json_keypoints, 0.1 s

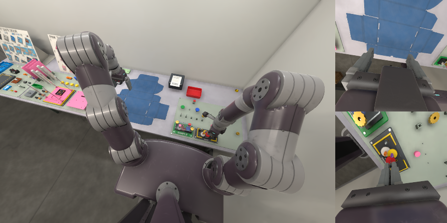R 298 -190 74, -1 0 -100, 94 -34 -1, 7. L 417 417 212, 0 0 -100, 0 -100 0, 94. Base. Camera 6 17 753, 48 12 -87, 24 -97 0
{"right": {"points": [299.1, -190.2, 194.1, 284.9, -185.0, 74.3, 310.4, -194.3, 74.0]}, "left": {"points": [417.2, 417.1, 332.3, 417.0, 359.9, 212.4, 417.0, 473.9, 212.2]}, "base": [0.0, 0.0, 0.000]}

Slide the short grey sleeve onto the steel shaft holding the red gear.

{"right": {"points": [298.8, -190.0, 188.7, 287.8, -185.9, 68.8, 306.9, -192.9, 68.6]}, "left": {"points": [417.2, 417.0, 332.3, 417.0, 359.8, 212.3, 417.0, 473.8, 212.2]}, "base": [0.1, 0.0, 0.001]}
